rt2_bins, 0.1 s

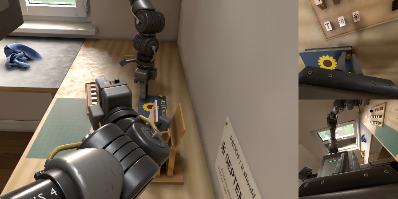R 392 -99 317, -40 92 0, 0 0 -100, 16. L 475 335 40, 0 0 -100, 28 96 0, 17. Base. Camera 484 -581 602, 1 84 -54, 100 1 4

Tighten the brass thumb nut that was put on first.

0 128 128 128 128 128 128 218 128 128 127 128 128 120 255 128 128 128
